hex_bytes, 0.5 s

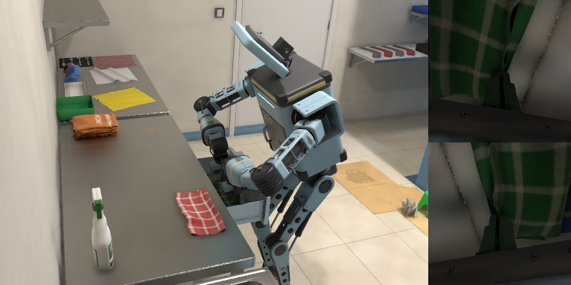R 91 1133 1772, 17 98 6, -93 18 -32, 3. L 143 1135 1593, 17 98 6, 94 -18 30, 3. Base. Camera 1887, 2 46 89, 100 -3 0

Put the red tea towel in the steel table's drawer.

8057E77DF82280B7FD8B17F38217D27F57EA7FB8A9800800800
